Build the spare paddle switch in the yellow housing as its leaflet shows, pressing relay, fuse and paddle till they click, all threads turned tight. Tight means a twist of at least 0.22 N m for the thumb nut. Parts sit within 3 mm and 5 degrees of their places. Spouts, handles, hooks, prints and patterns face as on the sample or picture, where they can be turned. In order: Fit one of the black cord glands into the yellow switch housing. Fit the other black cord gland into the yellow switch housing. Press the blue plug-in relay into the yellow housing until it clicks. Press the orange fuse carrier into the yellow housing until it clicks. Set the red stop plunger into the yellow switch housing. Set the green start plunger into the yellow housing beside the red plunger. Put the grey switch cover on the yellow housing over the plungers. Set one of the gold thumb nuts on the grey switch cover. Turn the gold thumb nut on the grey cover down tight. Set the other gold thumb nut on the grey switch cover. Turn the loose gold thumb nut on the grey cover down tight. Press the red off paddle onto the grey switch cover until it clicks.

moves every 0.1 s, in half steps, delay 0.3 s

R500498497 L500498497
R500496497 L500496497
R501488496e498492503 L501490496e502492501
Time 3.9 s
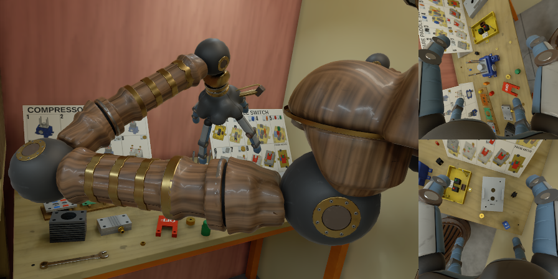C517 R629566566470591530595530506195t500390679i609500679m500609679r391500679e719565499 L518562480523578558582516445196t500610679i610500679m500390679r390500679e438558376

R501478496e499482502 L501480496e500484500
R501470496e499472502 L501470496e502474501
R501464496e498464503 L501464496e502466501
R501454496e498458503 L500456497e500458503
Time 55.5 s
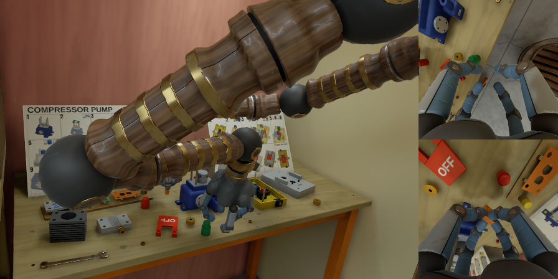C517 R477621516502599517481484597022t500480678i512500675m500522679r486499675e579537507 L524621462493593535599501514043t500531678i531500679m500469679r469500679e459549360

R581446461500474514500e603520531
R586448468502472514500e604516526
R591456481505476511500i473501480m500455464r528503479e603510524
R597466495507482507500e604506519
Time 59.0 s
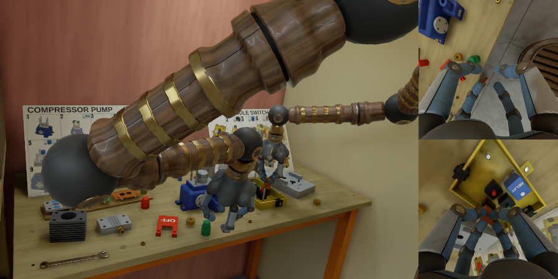C517 R576629562504599511452492588022t500481677i512501675m500523678r485500675e669534520 L524621462493593535599502515043t500531678i531500679m500469679r469500679e459549360

hold
R502502497i478502485m499451457r524505484
R502506497
R500508497
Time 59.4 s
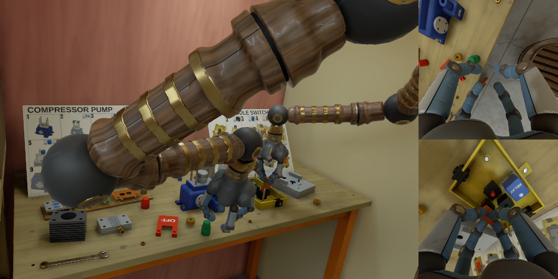C517 R576629562504599511452492588022t500481677i512501675m500523678r485500675e668534520 L524621462493593535599502514043t500531678i531500679m500469679r469500679e459549360

R500508497
R500508497
R500506497i478502486m499451456r524505485
R500506497
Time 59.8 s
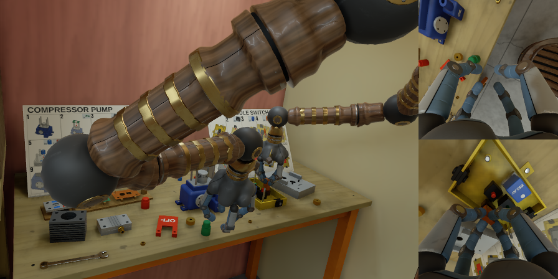C517 R576631562504599511452493588022t500481677i512501675m500523678r485500675e668535519 L524621462493593535599502514043t500531678i531500679m500469679r469500679e459549360

R500508497
R500512497
R501512496
R501512496i479502487m500451455r523506485
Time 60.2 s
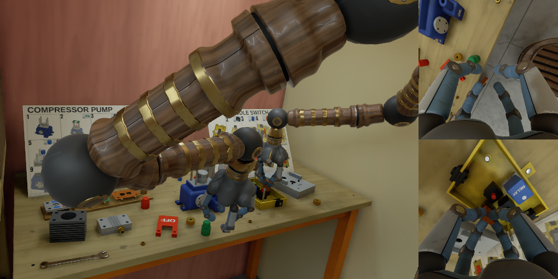C517 R576633562504599511452492588022t500481677i512501675m499523678r485500675e668536519 L524621462493593535599502514043t500531678i531500679m500469679r469500679e459549360

R502514494
R502518494
R502516494
R503518492t500527482i469499474m501458470r533500474
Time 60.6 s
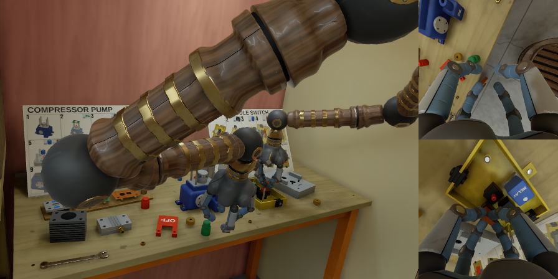C517 R576634562504599511452492588022t500481677i512501675m499523678r485500675e668537519 L524621462493593535599502514043t500531678i531500679m500469679r469500679e459549360

R501520491
hold
hold
R500512493
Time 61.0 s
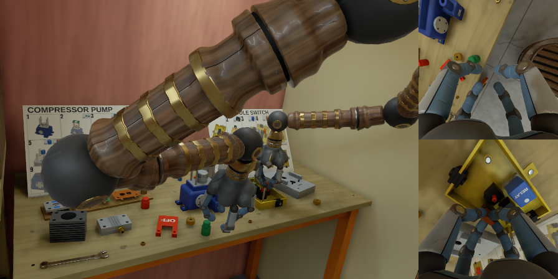C517 R576635562504599512452491587022t500482677i512501674m499523678r486500675e668537518 L524621462493593535599502515043t500531678i531500679m500469679r469500679e459549360

R501506496
R501500496500500500500e497494505
R501494496
hold
R501494496
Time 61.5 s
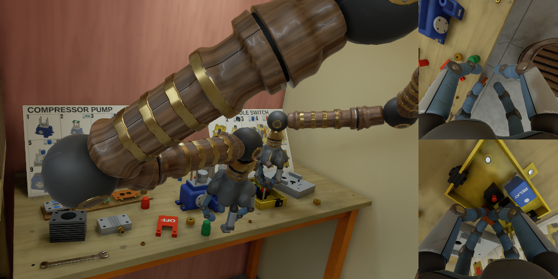C517 R576635562504599512452492587022t500481677i512501674m500523678r486500675e668537518 L524621462493593535599502514043t500531678i531500679m500469679r469500679e459549360

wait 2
Rt500515492i483500489m500476487r518500489
R500496497t500499500i499500500m500499500r501500500
R500498497i501500500m500501500r499500500
Rt500499499i501500499m500501499r499500499
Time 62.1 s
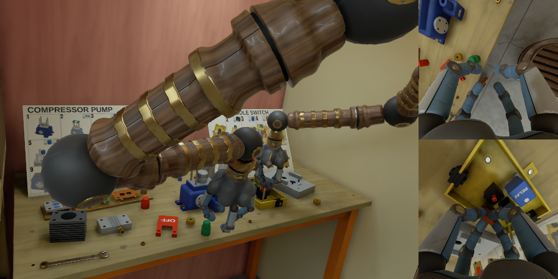C517 R576635562504599512452492588022t500481677i512500674m500523678r486500675e668536519 L524621462493593535599502515043t500531678i531500679m500469679r469500679e459549360

Rt500499499i501500499m500501499r499500499
Rt500498499i502500499m500502499r498500499
Rt500497500i503500500m500503500r497500500
hold
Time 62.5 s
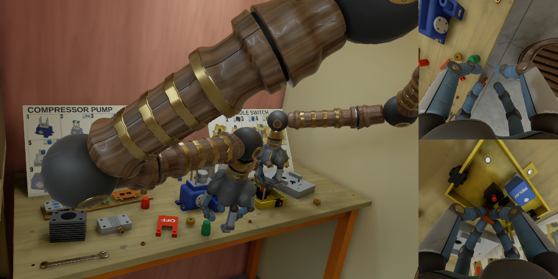C517 R576634562504599512452492587028t500478678i515500675m500526678r483500675e668536519 L524621462493593535599502515043t500531678i531500679m500469679r469500679e459549360

R501494496t500499501i505500502m500499501r497500502 L498498496
R499482494i506500503r496500502 L486496488498498499500
R497466493t500499501i507500503r495500503 L473490479497496498500
R489450478500504503500i505500503 L454484468491490496500
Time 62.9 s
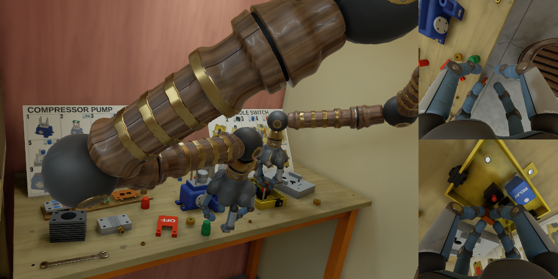C517 R576634562504599512452492587033t500475677i517500674m500528678r480500675e668536519 L524621462493593535599502514043t500531678i531500679m500469679r469500679e459549360

R480440459500508507500r497500502 L438480456485484494500e480476466
R469438439500510510500i502500501 L425476450481478492500e481478457
R458440427500512510500e500506497 L422476448481472492500e484478457
R450444418499514512500t500499500r499500500e491512496 L420476446485468494500e486478454
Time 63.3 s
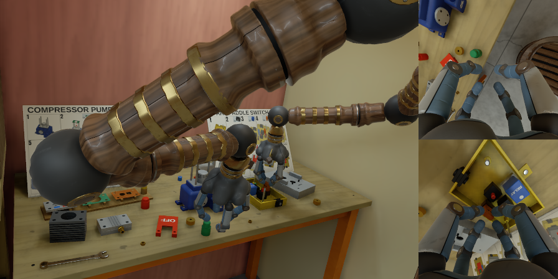C517 R575628560503599512453491588032t500475678i524500678m500526679r476500678e670535519 L518619458493595532598501518043t500531678i531500679m500469679r469500679e456546356

R445452418501514513500e484522491 L419478445488468496500e491482447
R443458418502514514500e476528488 L420482444491468499500e495484438
R438462418502516514500e467532491 L419482445496466502500e500486434
R433466421502516514500e456534493 L418484443500466503500e506486429
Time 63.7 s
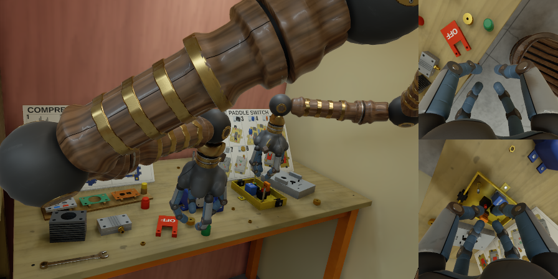C517 R566615545496599512462487592032t500474679i525500679m500526679r475500679e671536517 L501614447494598518593499538043t500531678i531500679m500469679r469500679e452541344

R428470425502514514500e447536492 L420488444502466504500e510490424
R423472429501514513500e437534492 L420490444505468506500e515490423
R419476434498514513500e429532494 L421492442509468511500e521492422
R415482440498514513500e421530494 L421494442513470516500e527494416
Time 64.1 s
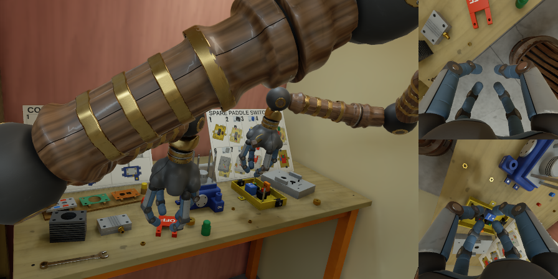C517 R552607528487598516475482595033t500474679i526500679m500526679r474500679e665543515 L483610435490599513580500559043t500531678i531500679m500469679r469500679e452538328

R413484444498512510500e415526492 L424494444516472519500e534496416
R409488448499512509500e408520492 L436494452515478518500e533496428
R407492452497510508500e405512492 L447494460511484515500e530496443
R404494459495508507500e400506493 L463494472508492510500
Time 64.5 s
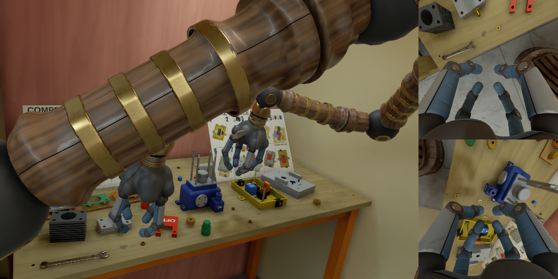C517 R531601513479596517489480597033t500474679i526500679m500526679r474500679e645551513 L462609422478596518562500579043t500531678i531500679m500469679r469500679e459535304

R402498465495508504500e397498494 L477494481505496506500
R400508476494510501500e393490493
R399516488494512498500e390484489 L500498497
R401526502491516496500e393480486
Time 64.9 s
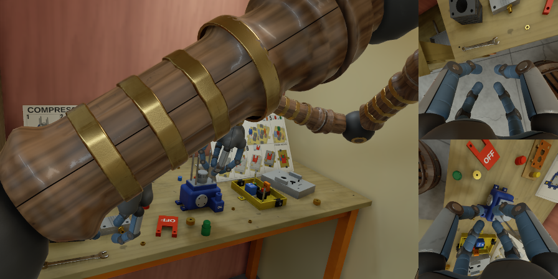C517 R510600503477596516497483599033t500474679i526500679m500526679r474500679e623553512 L451607414467592523553498585043t500531678i531500679m500469679r469500679e464534294

R406536512487518494500e396476481
R409544522489520492500e397472476
R414548528490520493500e396468471
R423548529495518494500e403466468
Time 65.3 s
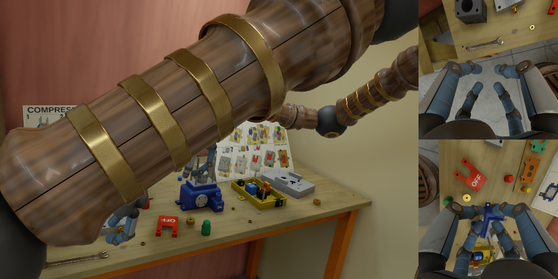C517 R487605501483598511508490599033t500474679i526500679m500526679r474500679e599548509 L450607413466591523553498585043t500531678i531500679m500469679r469500679e464534294

R432546528496516495500e408466465
R441550525498514496500e414468459
R450552523500512497500
R461550521500510500500
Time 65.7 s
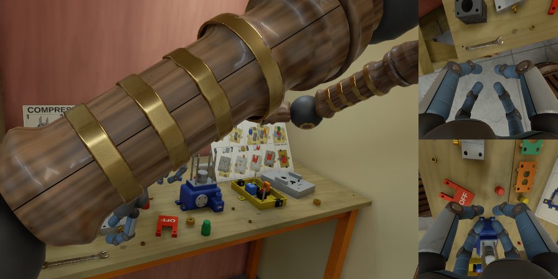C517 R469616506492599506521496598033t500474679i526500679m500526679r474500679e577541502 L450607413466591523553498585043t500531678i531500679m500469679r469500679e464534294

R478540514500506500500
R493526510
hold
R505500503
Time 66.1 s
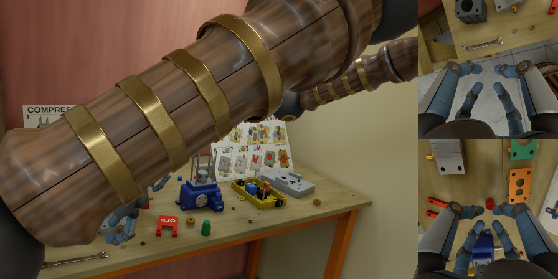C517 R458627510496600504530497595033t500474679i526500679m500526679r474500679e562536492 L450607413466591523553498585043t500531678i531500679m500469679r469500679e464534294

hold
hold
hold
hold
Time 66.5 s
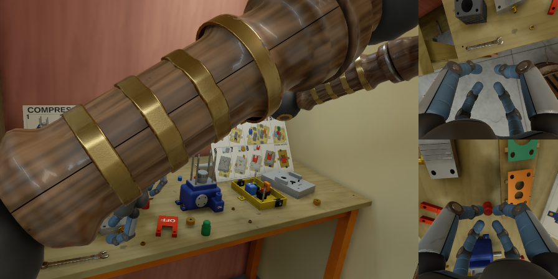C517 R457630510496600505530497595033t500474679i526500679m500526679r474500679e562536491 L450607413466591523553498585043t500531678i531500679m500469679r469500679e464534294

R506498502
R508498503
hold
hold
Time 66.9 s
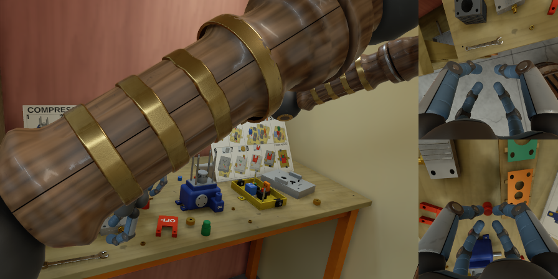C517 R457630510496600505530496595033t500474679i526500679m500526679r474500679e562536491 L450607413467591523553498585043t500531678i531500679m500469679r469500679e464534294

hold
R503506500
R503516500
R504522501
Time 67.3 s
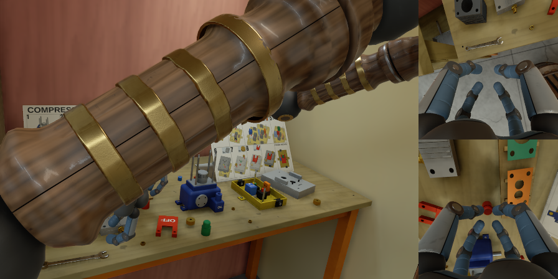C517 R458630511496600505530496595033t500474679i526500679m500526679r474500679e562536492 L450607413466591523553498585043t500531678i531500679m500469679r469500679e464534294

R504524501t500502500i498500500m500497500r503500500
R506520499t500504500i496500500m500495500r505500500
R504516498t500504500m500495500
Rt500504500i495500500m500495500r505500500
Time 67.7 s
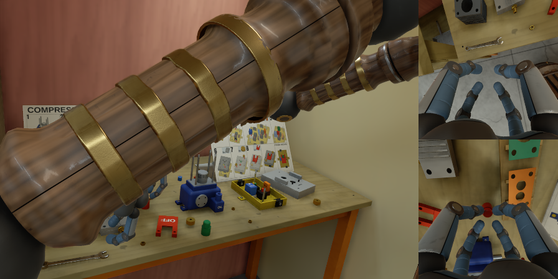C517 R458633511496600505530496595033t500474679i526500679m500526679r474500679e561537490 L450607413466591523553498585043t500531678i531500679m500469679r469500679e464534294

Rt500504500i495500500m500495500r505500500
Rt500502500i498500500m500499500r501500500
Rt500502498i495500497m500494497r505500497
Rt500507496i489500493m500488493r512500493
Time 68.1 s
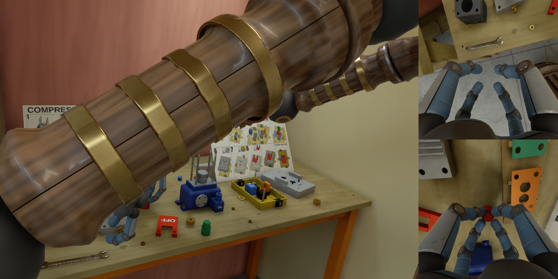C517 R458637511496600505530496595022t500479679i521500679m500521679r479500679e560537488 L450607413466591523553498585043t500531678i531500679m500469679r469500679e464534294

Rt500511494i484500490m500482490r517500490
Rm500484490
Rm500485491
Rt500509495i486500492
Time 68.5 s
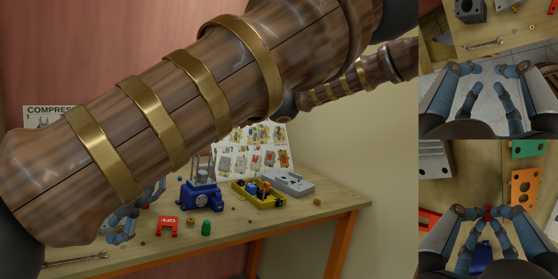C517 R458637511496600505530496595019t500480678i519500678m500519679r481499678e560537488 L450607413466591523553498585043t500531678i531500679m500469679r469500679e464534294

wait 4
R506498499
hold
hold
hold
R510480497
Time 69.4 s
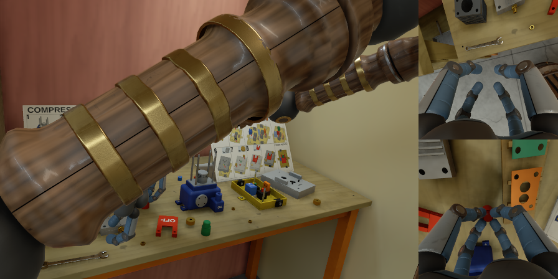C517 R458637511496600505530496595018t500481678i519500677m500518678r481499678e560537488 L450607413467591523553498585043t500531678i531500679m500469679r469500679e464534294

R515462493
R528450488500502503500e541508539
R544446482
R558444477500502503500
R565446470499504504500
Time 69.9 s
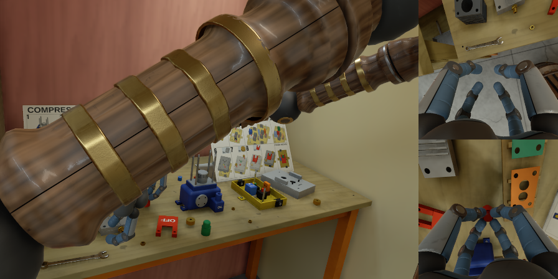C517 R459632510495600505530496595018t500481678i519500677m500518678r481499678e567539494 L450607413467591523553498585043t500531678i531500679m500469679r469500679e464534294

R575450467499504504500
R584452464501504506500e582536523
R590454466501506506500e585536518
R597456473503506507500e589538509
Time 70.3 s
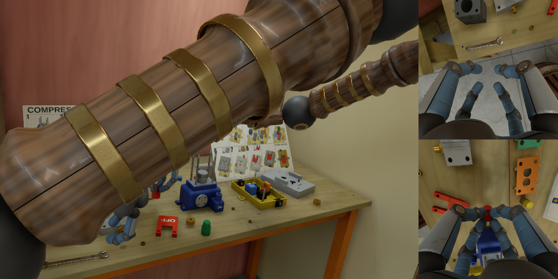C517 R471620504491599507533497594018t500481678i519500677m500518678r481499678e585548501 L450607413467591523553498585043t500531678i531500679m500469679r469500679e464534294

R601460485503504507500e594538502
R602464501504500505500e595532501
R603468514505498506500e597526502
R604474526507498505500e599520501
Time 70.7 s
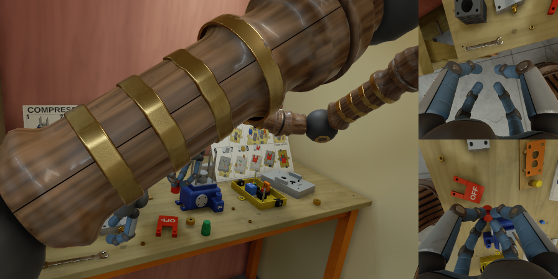C517 R491610498485598509536497593018t500481678i519500677m500518678r481499678e607557504 L450607413467591523553498585043t500531678i531500679m500469679r469500679e464534294

R602478535505498503500e598512500
R601484541504498501500e593504499
R599490547506498499500e589500499
R597494553505500496500e583494500
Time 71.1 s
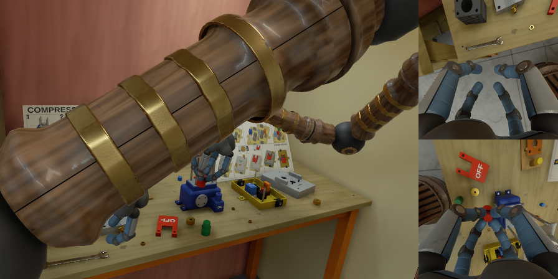C517 R512604501479597514536495593018t500481678i519500677m500518678r481499678e630562503 L450607413467591523553498585043t500531678i531500679m500469679r469500679e464534294

R593498558505500493500e578488501
R589506565501500491500t500510494m500486492e571484503
R587512568500502490500e564480506
R582516572497502490500e556478507
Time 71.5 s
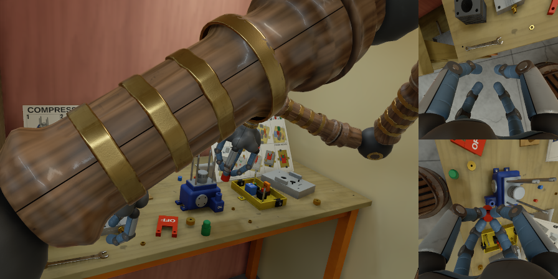C517 R533601512479596517535491593018t500481678i519500677m500518678r481499678e651562502 L450607413467591523553498585043t500531678i531500679m500469679r469500679e464534294

R575520574495500489500e546478508
R570526578494500488500e534478511
R564532579491502489500e525478513
R560538579490502490500e517480514
